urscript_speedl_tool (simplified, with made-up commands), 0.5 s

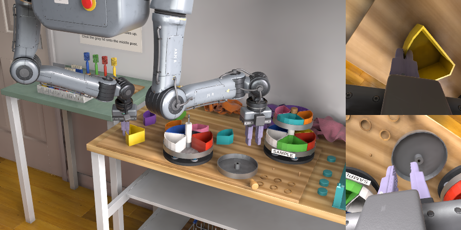R 284 686 1320, 0 100 1, -98 0 -19, 24. L -186 777 1567, -1 98 20, 100 0 4, 3. Base. Camera 830, 0 41 91, 100 -1 0

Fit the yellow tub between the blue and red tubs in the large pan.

right: speedl(in_tool([0.000, 0.000, 0.000, 0.00, 0.00, 0.00]), a=5)
right: rq_move(189)
left: speedl(in_tool([0.001, 0.000, -0.006, 0.00, 0.00, 0.00]), a=5)
left: rq_move(255)
set_base([0.000, 0.000, 0.000])
